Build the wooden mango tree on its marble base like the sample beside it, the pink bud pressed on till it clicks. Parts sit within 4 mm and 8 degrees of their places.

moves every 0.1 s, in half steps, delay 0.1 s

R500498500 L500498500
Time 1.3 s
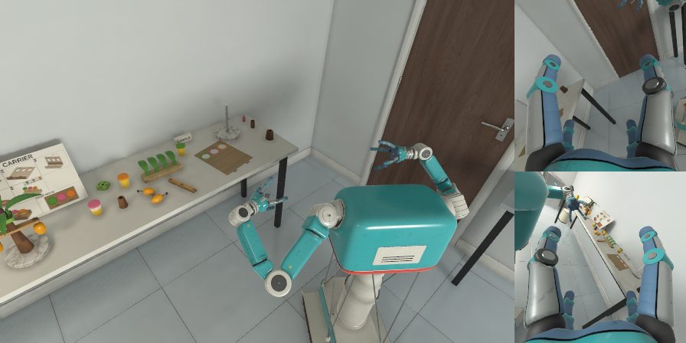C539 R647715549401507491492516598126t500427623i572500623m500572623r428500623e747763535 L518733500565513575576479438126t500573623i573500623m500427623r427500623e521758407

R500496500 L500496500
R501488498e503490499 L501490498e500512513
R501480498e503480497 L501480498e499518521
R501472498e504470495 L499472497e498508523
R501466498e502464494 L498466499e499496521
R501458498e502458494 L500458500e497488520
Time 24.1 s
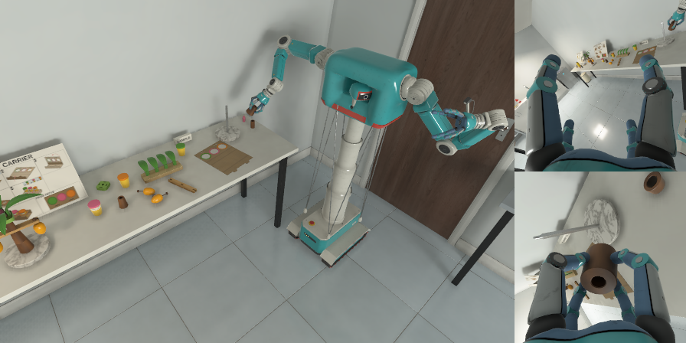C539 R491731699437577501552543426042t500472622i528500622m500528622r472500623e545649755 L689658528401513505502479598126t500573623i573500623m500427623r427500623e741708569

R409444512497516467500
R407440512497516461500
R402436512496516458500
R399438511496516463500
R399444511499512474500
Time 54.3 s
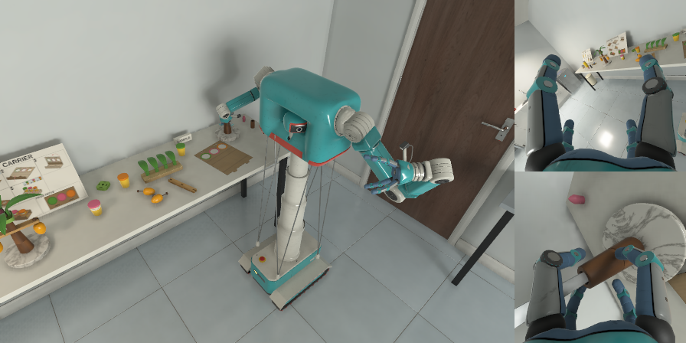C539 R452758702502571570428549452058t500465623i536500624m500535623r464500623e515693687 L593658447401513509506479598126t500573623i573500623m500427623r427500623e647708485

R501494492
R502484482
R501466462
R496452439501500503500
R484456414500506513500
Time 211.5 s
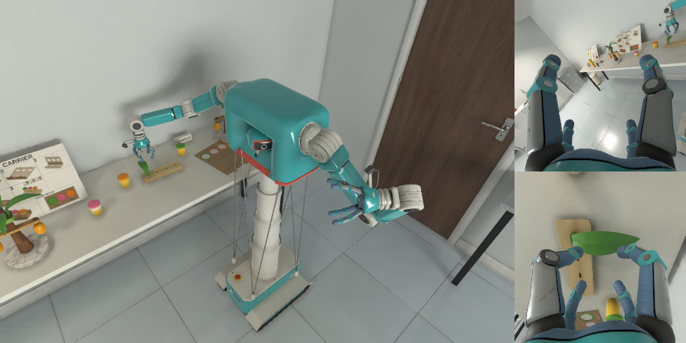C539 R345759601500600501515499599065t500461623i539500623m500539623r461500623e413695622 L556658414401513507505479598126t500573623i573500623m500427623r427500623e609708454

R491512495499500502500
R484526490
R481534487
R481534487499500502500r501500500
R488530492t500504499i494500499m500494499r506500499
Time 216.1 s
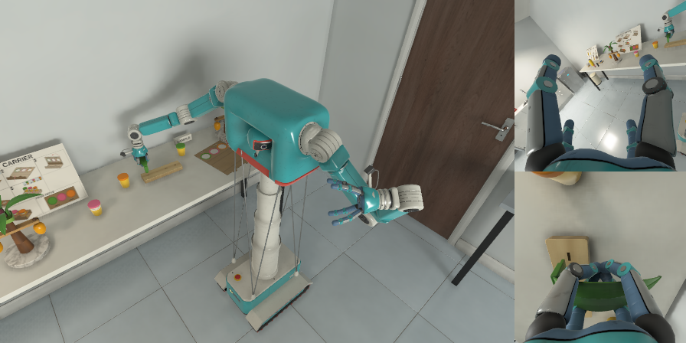C539 R340766598498600499511501599000t500494622i507500622m500507622r493500622e410696616 L556658414401513507505479598126t500573623i573500623m500427623r427500623e609708454

R513394505504426512500
R516406503509422518500
R516418503511422523500
R514428503514426526500
R512432502519426526500
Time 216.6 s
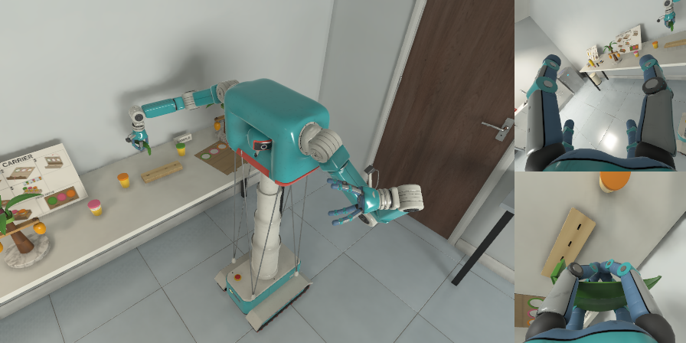C539 R344740599482598501446489583000t500494622i507500622m500507622r493500622e417683636 L556658414401513507505479598126t500573623i573500623m500427623r427500623e609708454

R512432502521426524500i490499495m499489494r512499494
R511432504525426519500
R511432504529424514500
R511430504530420504500i489499494m499489494r512499493
R513432505529420495500
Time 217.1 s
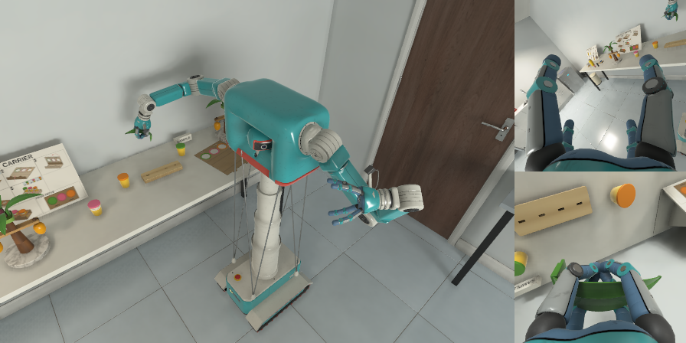C539 R347722600462592503410462523000t500494622i507500622m500507622r493500623e421666647 L556658414401513507505479598126t500573623i573500623m500427623r427500623e609708454

R513432505524422485500
R516436508521424478500
R522440510516426474500
R526448511512430472500i489499494m499489494r512499494
R526462509507444475500i489499494m499489494r512499494
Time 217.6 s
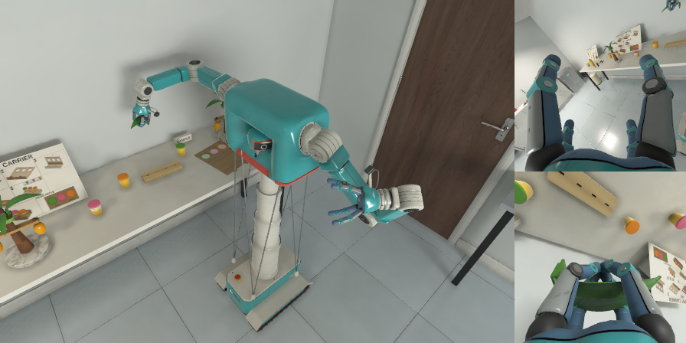C539 R352705602478597498416480450000t500494622i507500622m500507622r493500622e421651648 L556658414401513507505479598126t500573623i573500623m500427623r427500623e609708454

R523478508504460482500i489499494m499489494r512499494
R513490507501478492500i489499494m499489494r512499493
Ri489499494m499489494r512499493
Ri489499494m499489494r512499493
R500498500i489499494m499489494r512499494
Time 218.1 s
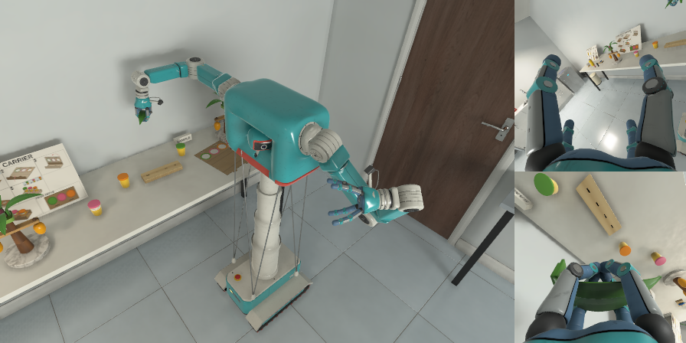C539 R356702603489599496429489430000t500494622i507500622m500507622r493500622e421650648 L556658414401513507505479598126t500573623i573500623m500427623r427500623e609708454

Ri489499494m499489494r512499494
Ri489498494m499489494r512498494 B496500500
Ri489498494m499489494r512498493 B488500500
Ri489498494m499489494r512498493 B480500500
Ri489498494m499489494r512498493 B472500499
Ri489498494m499489494r512498494 B464500499
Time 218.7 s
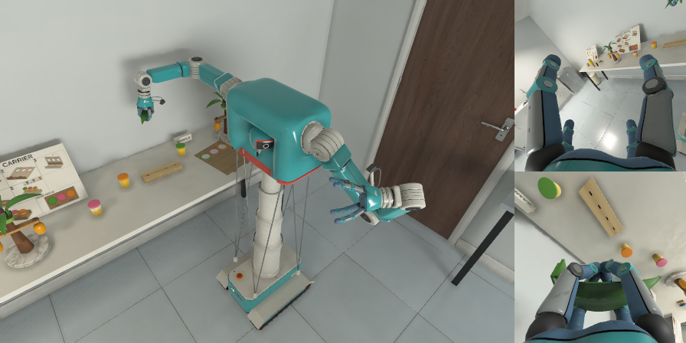C539 R361702607489599496429489430000t500494622i507500622m500507622r493500622e427650653 L561658418401513507505479598126t500573623i573500623m500427623r427500623e615708459

Ri489498494m499489494r512498494 B457500499
Ri489498494m499489494r512498494 B451500498
Ri489498494m499489494r512498493 B445500498
Ri489498494m499489494r512498493 B439500497
Ri489498494m499489494r512498493 B435500497
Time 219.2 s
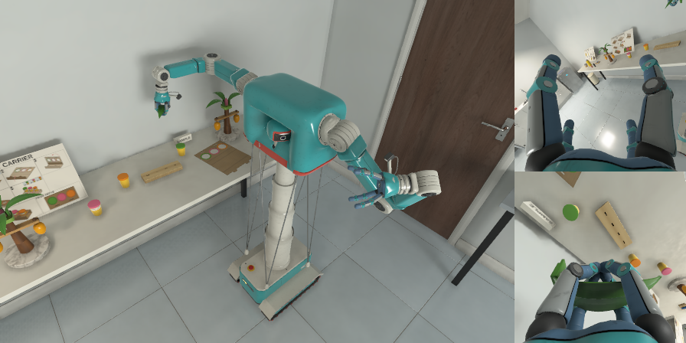C539 R381702624489599496429489430000t500494622i507500622m500507622r493500622e449650671 L581658435401513508505479598126t500573623i573500623m500427623r427500623e637708477

Ri489498494m499489494r512498493 B432500497
Ri489498494m499490494r512498493 B431501497
Ri489498494m499490494r512498493 B430501497
Ri489498494m499490494r512498493 B430500499
Ri489498494m499490494r512498493 B431500500
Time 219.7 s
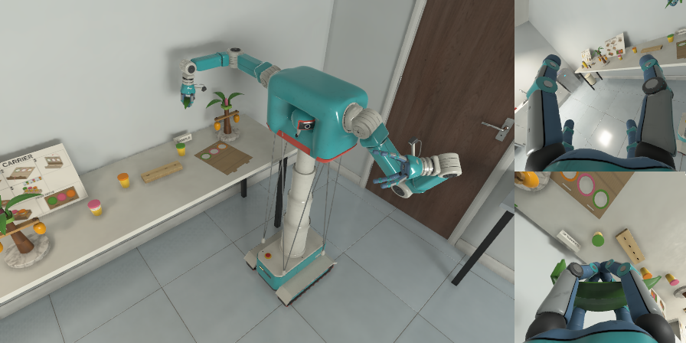C539 R411702649489599496428489431000t500494622i507500622m500507622r493500622e479650696 L609658458401513508506479598126t500573623i573500623m500427623r427500623e665708500

Ri489498494m499490494r512498493 B433500500
Ri489498493m499490494r512498493 B436500499
Ri489498493m499490494r512498493 B441500499
Ri490498494m499490494r512498493 B447500498
Ri490498494m499490494r512498493 B452500498
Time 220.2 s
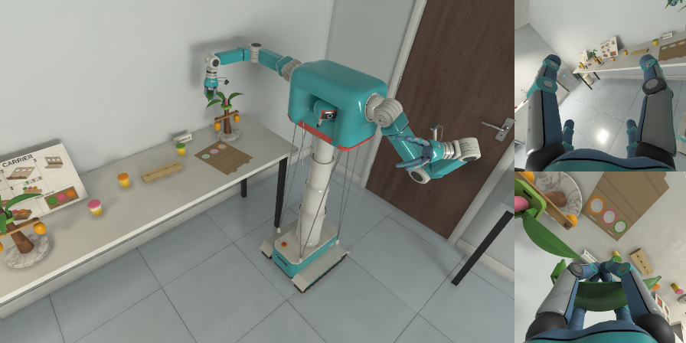C539 R438701672489599496428489431000t500494622i507500622m500507622r493500622e505650717 L637657481401513508506479598126t500573623i573500623m500427623r427500623e691708521

Ri490498494m499490494r512498493 B459500499
Ri490498494m499490494r512498493 B466500499
Ri490498494m499490494r512498493 B474500499
Ri490498494m499490494r512498493 B483500499
Rt500509495i490498495m499490495r512498494 B491500500
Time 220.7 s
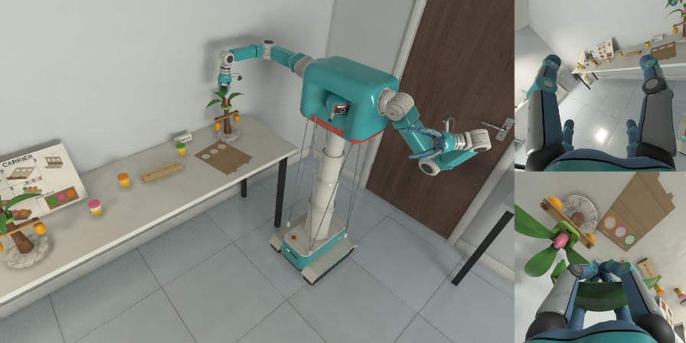C539 R453701684488599496428489431000t500494622i507500622m500507622r493500622e519650728 L651657492401513509506479598126t500573623i573500623m500427623r427500623e704708531

Ri490498495m499490495r512498494
Ri490498495m498490495r512498494
Ri490498494m498490494r513498493
Ri489498494m498490494r513498493
Ri490498494m498490494r513498493
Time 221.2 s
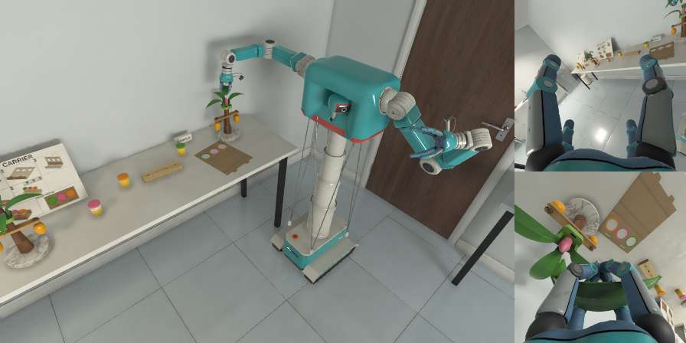C539 R454702685489599496428489431000t500494622i507500622m500507622r493500623e520650728 L651658493401513509506479598126t500573623i573500623m500427623r427500623e705708532

Ri490498494m498490495r513498493
Ri490498494m498490495r513498493
Ri490498495m498490495r513498493
Ri490498494m498490494r513498493
Ri490498494m498490494r513498493
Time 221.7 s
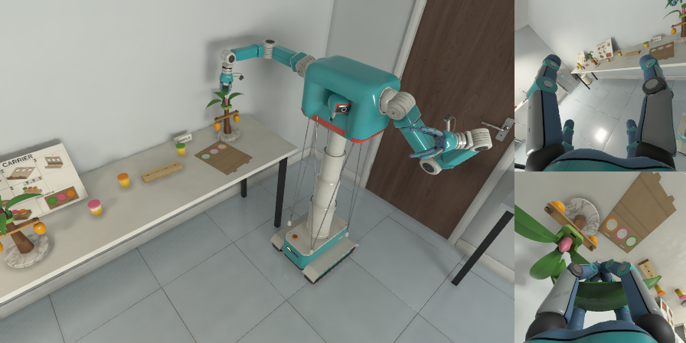C539 R454702685489599496428489431000t500494622i507500622m500507622r493500623e519650728 L651658493401513509506479598126t500573623i573500623m500427623r427500623e705708531

R508496503499490496500i490498494m498490494r513498493
R518494504500474489500i490498495m498490495r513498493
R535500510499454485500i490498495m498490495r513498493
R552508516496438482500i490498495m498490495r513498493
R553534519493428483500i490498494m498490494r513498493
